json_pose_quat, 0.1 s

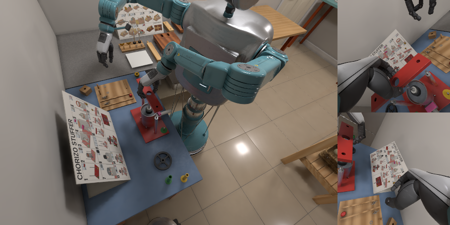R 451 -328 302, 0 0 -100, 91 42 0, 12, tips 15 28 124, 16 67 125, 6 44 74. L 412 -77 272, 0 1 -100, -95 31 1, 36, tips 15 -22 124, 20 -72 125, 4 -73 125. Base. Camera 730 286 840, -45 -33 -83, -70 71 10
{"right": {"position": [0.451, -0.328, 0.302], "rotation": [0.000, -0.536, -0.844, 0.000], "gripper": 0.012, "thumb": [0.015, 0.028, 0.124], "index": [0.016, 0.067, 0.125], "middle": [0.006, 0.044, 0.074]}, "left": {"position": [0.412, -0.077, 0.272], "rotation": [0.002, -0.589, 0.808, 0.005], "gripper": 0.036, "thumb": [0.015, -0.022, 0.124], "index": [0.020, -0.072, 0.125], "middle": [0.004, -0.073, 0.125]}, "base": [0.000, 0.000, 0.000]}

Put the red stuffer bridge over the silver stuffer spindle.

{"right": {"index": [0.016, 0.066, 0.125], "middle": [0.006, 0.043, 0.074]}, "left": {"position": [0.412, -0.076, 0.265], "gripper": 0.021, "thumb": [0.018, -0.056, 0.112], "index": [0.020, -0.049, 0.118], "middle": [0.005, -0.060, 0.121]}}
